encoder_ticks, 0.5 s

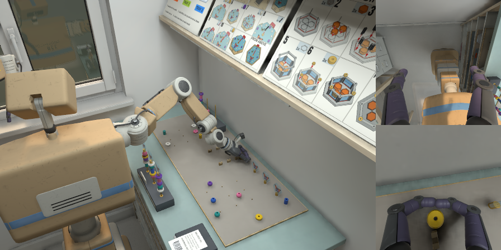R joints 112 53 124 103 3 -33 -38, 6 -808 9, -18 -73 -66, -97 25 0, 0, tips 0 -13 123, 0 1 120. L joints 157 -8 -144 77 -35 76 -88, 398 97 320, 0 0 -100, 0 -100 0, 126, tips 0 75 146, 0 -74 147. Torso joints 474. Base. Camera -953 -87 1001, 77 -32 -56, -42 -91 -5
3324,2652,3457,3218,2077,1675,1610,0,0,-13,123,0,1,120,3832,1954,413,2926,1648,2907,1046,126,0,75,146,0,-74,147,474,0,0,2048

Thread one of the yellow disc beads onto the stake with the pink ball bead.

3323,2653,3459,3217,2075,1676,1611,23,0,-21,131,0,19,131,3832,1953,413,2925,1648,2908,1047,126,0,75,146,0,-74,147,474,0,0,2048
